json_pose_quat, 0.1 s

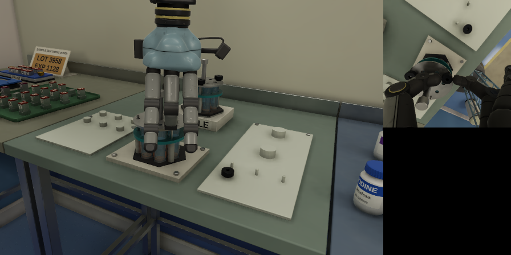R 382 -320 94, 0 0 -100, -96 -28 0, 23, tips 0 -25 158, 30 124 157, 0 22 160, -30 124 158. Camera -119 -462 295, 91 18 -37, 21 -98 4
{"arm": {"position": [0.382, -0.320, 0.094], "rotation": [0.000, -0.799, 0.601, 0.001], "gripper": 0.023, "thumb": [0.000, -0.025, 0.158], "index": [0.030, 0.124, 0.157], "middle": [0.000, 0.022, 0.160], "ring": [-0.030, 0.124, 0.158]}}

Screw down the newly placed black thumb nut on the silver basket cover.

{"arm": {"position": [0.382, -0.320, 0.093], "rotation": [0.000, -0.791, 0.611, 0.001], "gripper": 0.005, "thumb": [0.000, -0.021, 0.158], "index": [0.030, 0.125, 0.157], "middle": [0.000, 0.017, 0.160]}}
